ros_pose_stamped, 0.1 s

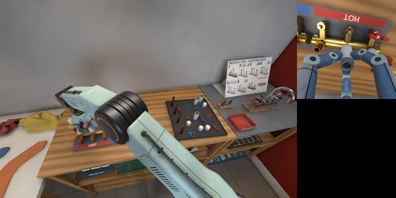R 470 468 966, 3 2 -100, 34 94 3, 20, tips 0 -17 144, 15 9 145, -17 10 146. Base. Head -11 45. Camera 49 195 1560, 69 -13 -71, -18 -98 0
pose: {position: {x: 0.4704, y: 0.4684, z: 0.9662}, orientation: {x: 0.174, y: 0.985, z: 0.010, w: 0.015}}
gripper: {position: 0.0197}
thumb: {thumb_x: 0.0000, thumb_y: -0.0169, thumb_z: 0.1445}
index: {index_x: 0.0150, index_y: 0.0086, index_z: 0.1449}
middle: {middle_x: -0.0168, middle_y: 0.0096, middle_z: 0.1457}
base: {forward: 0.0000, left: 0.0000, turn_left: 0.000}
head: {pan: -0.184, tilt: 0.787}

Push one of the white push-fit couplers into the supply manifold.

pose: {position: {x: 0.4716, y: 0.4689, z: 0.9637}, orientation: {x: 0.173, y: 0.985, z: 0.011, w: 0.014}}
gripper: {position: 0.0304}
thumb: {thumb_x: 0.0000, thumb_y: 0.0152, thumb_z: 0.1227}
index: {index_x: -0.0242, index_y: -0.0136, index_z: 0.1091}
middle: {middle_x: 0.0242, middle_y: -0.0135, middle_z: 0.1078}
base: {forward: -0.0001, left: -0.0003, turn_left: 0.000}
